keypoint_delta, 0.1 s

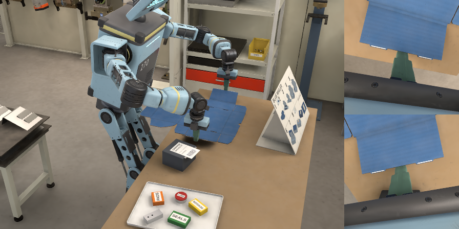R 120 1096 1612, 1 100 5, 93 1 -37, 0. L 322 1096 2132, -1 100 -6, -94 1 35, 0. Base. Camera 1148, 0 51 86, 100 0 0

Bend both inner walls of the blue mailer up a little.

R501488505506498526514498523 L498488495490497477490497476 B500500500
